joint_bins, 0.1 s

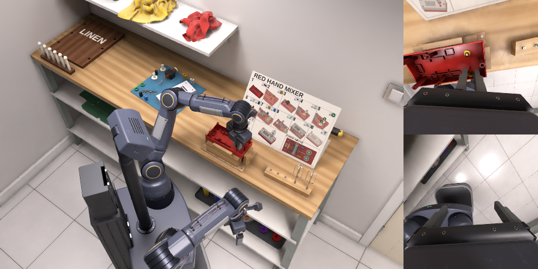R joints -41 -12 -21 107 -23 92 23, 296 -242 67, 0 0 -100, -1 -100 0, 110. L joints 1 28 49 73 -35 103 66, 439 98 112, 0 1 -100, 38 -93 -1, 15. Torso joints 296. Base. Camera 17 -838 1484, 17 60 -79, 95 -30 -2

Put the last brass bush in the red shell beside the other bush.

128 128 128 128 128 128 128 255 128 128 128 128 128 128 128 25 128 128 128 128
